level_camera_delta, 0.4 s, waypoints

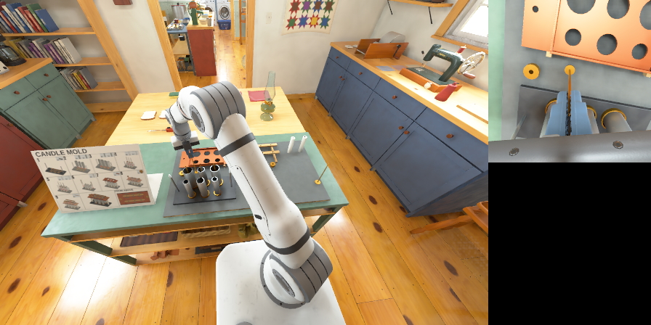R -263 589 559, 0 100 0, 92 0 39, 3. Base. Head -7 49. Camera 739, 0 75 66, 100 0 0

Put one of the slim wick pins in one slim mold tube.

R501341479500495500497 B500500500 E501500
